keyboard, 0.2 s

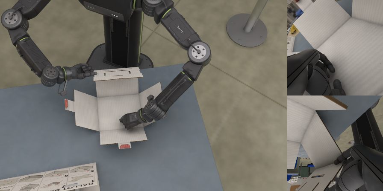R -127 1343 766, 98 -18 2, 13 79 60, 40, tips 10 2 105, 13 74 107, 6 37 56, -8 35 50, -18 34 46. L 26 1492 596, -1 100 5, 100 0 9, 9, tips 15 -24 88, 15 -55 89, 6 -36 61, -8 -34 54, -17 -33 49. Base. Camera 1489, 5 90 44, 100 -6 0

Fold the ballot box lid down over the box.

R> d4 r6 w10 k7 e1 l1 z6 thumb 1 -2 0 index 0 2 0 middle 0 0 1 ring 0 0 1 little 1 0 1 L> z3
